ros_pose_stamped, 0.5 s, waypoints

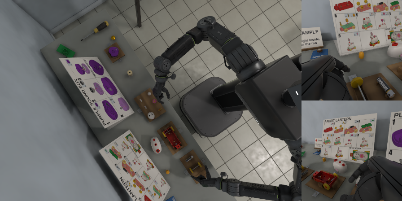R 378 -258 927, -10 74 -67, 99 13 -1, 16, tips 13 19 104, 13 59 105, 5 36 62, -8 34 56, -18 33 50. L 445 189 817, 0 -64 -77, -100 0 0, 60, tips 13 10 103, 12 -88 104, 5 -36 62, -8 -34 55, -18 -33 50. Base. Camera 506 -223 2058, -5 -7 -100, -82 57 1
right_pose: {position: {x: 0.3781, y: -0.2579, z: 0.9270}, orientation: {x: -0.602, y: -0.687, z: -0.266, w: 0.308}}
right_gripper: {position: 0.0156}
right_thumb: {thumb_x: 0.0126, thumb_y: 0.0194, thumb_z: 0.1045}
right_index: {index_x: 0.0131, index_y: 0.0587, index_z: 0.1052}
right_middle: {middle_x: 0.0053, middle_y: 0.0364, middle_z: 0.0620}
right_ring: {ring_x: -0.0082, ring_y: 0.0337, ring_z: 0.0557}
right_little: {little_x: -0.0180, little_y: 0.0328, little_z: 0.0504}
left_pose: {position: {x: 0.4445, y: 0.1888, z: 0.8167}, orientation: {x: 0.664, y: -0.667, z: 0.240, w: 0.239}}
left_gripper: {position: 0.0598}
left_thumb: {thumb_x: 0.0127, thumb_y: 0.0101, thumb_z: 0.1033}
left_index: {index_x: 0.0124, index_y: -0.0881, index_z: 0.1041}
left_middle: {middle_x: 0.0050, middle_y: -0.0364, middle_z: 0.0623}
left_ring: {ring_x: -0.0084, ring_y: -0.0340, ring_z: 0.0554}
left_little: {little_x: -0.0180, little_y: -0.0331, little_z: 0.0495}
base: {forward: 0.0000, left: 0.0000, turn_left: 0.000}

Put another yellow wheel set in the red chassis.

right_pose: {position: {x: 0.3781, y: -0.2581, z: 0.9268}, orientation: {x: -0.602, y: -0.687, z: -0.266, w: 0.308}}
right_thumb: {thumb_x: 0.0125, thumb_y: 0.0192, thumb_z: 0.1045}
right_index: {index_x: 0.0130, index_y: 0.0589, index_z: 0.1052}
right_middle: {middle_x: 0.0053, middle_y: 0.0372, middle_z: 0.0621}
right_ring: {ring_x: -0.0082, ring_y: 0.0345, ring_z: 0.0557}
right_little: {little_x: -0.0178, little_y: 0.0320, little_z: 0.0499}
left_pose: {position: {x: 0.4439, y: 0.1970, z: 0.8098}, orientation: {x: 0.665, y: -0.663, z: 0.243, w: 0.242}}
left_gripper: {position: 0.0599}
left_thumb: {thumb_x: 0.0122, thumb_y: 0.0093, thumb_z: 0.1033}
left_index: {index_x: 0.0124, index_y: -0.0881, index_z: 0.1042}
left_middle: {middle_x: 0.0050, middle_y: -0.0364, middle_z: 0.0624}
left_ring: {ring_x: -0.0085, ring_y: -0.0341, ring_z: 0.0549}
left_little: {little_x: -0.0178, little_y: -0.0329, little_z: 0.0505}
base: {forward: 0.0000, left: 0.0001, turn_left: 0.000}
